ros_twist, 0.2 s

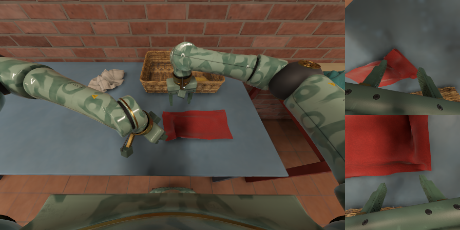R 511 -35 91, -1 0 -100, -17 99 0, 72. L 362 58 91, 28 -23 -93, 66 75 2, 66. Base. Head 0 56. Camera 164 0 497, 56 0 -83, 0 -100 0

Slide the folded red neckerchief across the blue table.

right_twist: {linear: {x: -0.002, y: 0.070, z: -0.024}, angular: {x: -0.01, y: -0.01, z: 0.64}}
right_gripper: {position: 0.073}
left_twist: {linear: {x: -0.002, y: -0.041, z: -0.025}, angular: {x: -0.14, y: -0.07, z: 0.33}}
left_gripper: {position: 0.069}
cmd_vel: {linear: {x: 0.000, y: 0.000}, angular: {z: 0.00}}
head: {pan: 0.00, tilt: 0.00}
